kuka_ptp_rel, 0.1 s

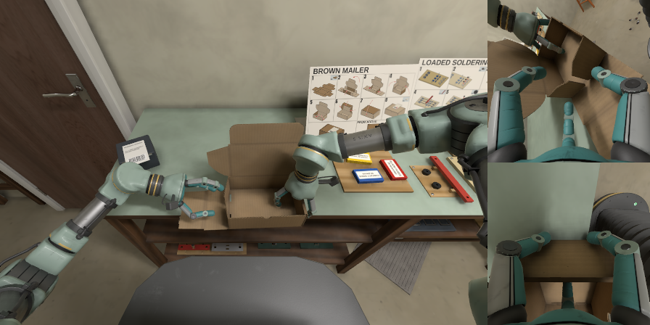R joints 92 32 -122 109 -120 72 86, 446 -167 870, 1 -2 -100, -88 47 -1, 73, tips 0 -40 147, 35 20 146, -47 24 148. L joints 23 40 -32 102 -99 75 154, 437 91 926, 4 -91 -41, -87 17 -46, 79, tips 0 48 147, 41 -23 147, -41 -24 147. Torso joints 428. Base. Head 0 49. Camera 104 0 1461, 66 0 -75, 0 -100 0

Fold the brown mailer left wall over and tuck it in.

R: GRIP(71.0)
R: SET_middle({middle_x 3.1, middle_y 0.0, middle_z -0.3})
L: GRIP(79.3)
